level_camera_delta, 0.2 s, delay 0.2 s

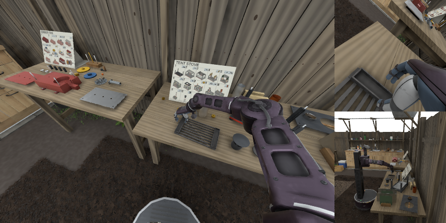R 89 538 447, 9 99 -5, -89 11 44, 42, tips 13 12 104, 20 67 105, 6 67 105, -9 34 55, -18 33 50. Base. Head 8 46. Camera 1308, 0 72 70, 100 0 0

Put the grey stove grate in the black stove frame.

R500532500500500500501t500500500i500500500m500501500r500500500l500500500
